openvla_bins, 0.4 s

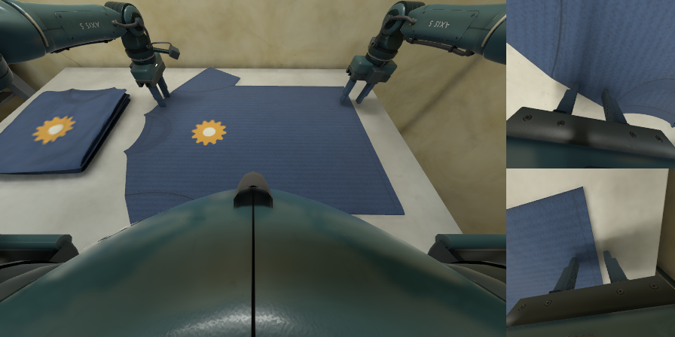R 332 -236 569, -8 54 84, 100 4 7, 47. L -304 -239 575, 0 54 84, 0 84 -54, 44. Base. Head 0 57. Camera 1174, 0 -54 -84

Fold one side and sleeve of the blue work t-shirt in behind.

128 129 130 128 128 128 108 128 129 130 128 128 128 101 128 128 128 128 128
